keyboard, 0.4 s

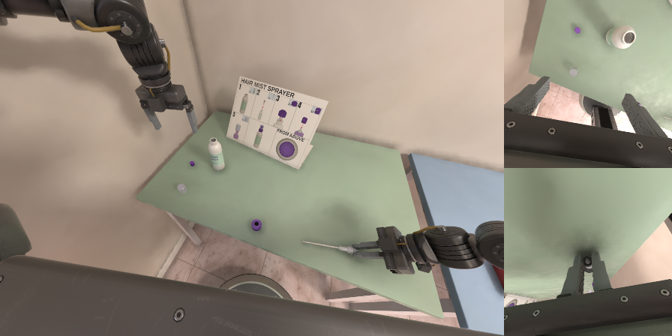R 334 577 138, -63 76 13, -21 0 -98, 13. L -234 316 428, 0 100 0, 99 0 -13, 110. Base. Camera 597, 0 77 64, 100 0 0

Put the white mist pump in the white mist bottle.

R> a26 r64 w20 k8 e9 j2 x13
